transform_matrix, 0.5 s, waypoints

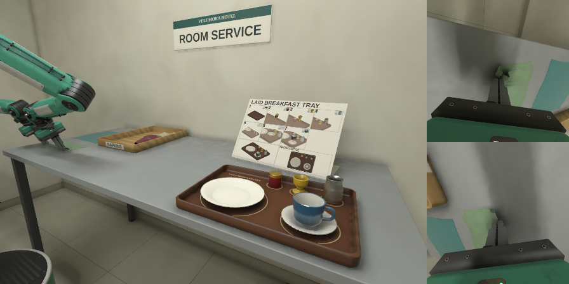R 429 -59 21, 37 0 -93, -93 2 -37, 2. L 428 122 21, 37 0 -93, 93 -1 37, 2. Base. Camera -118 -1288 335, 83 49 -25, 51 -86 0
right matrix: -0.020 -0.928 0.373 0.429 -1.000 0.020 -0.004 -0.059 -0.004 -0.373 -0.928 0.021; gripper: 0.002
left matrix: 0.014 0.929 0.370 0.428 1.000 -0.015 0.000 0.122 0.006 0.370 -0.929 0.021; gripper: 0.002
base: 0.000 0.000 0.000

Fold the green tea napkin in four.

right matrix: -0.020 -0.928 0.372 0.427 -1.000 0.020 -0.004 -0.060 -0.003 -0.372 -0.928 0.025; gripper: 0.014
left matrix: 0.014 0.929 0.369 0.427 1.000 -0.015 0.000 0.122 0.005 0.369 -0.929 0.026; gripper: 0.014
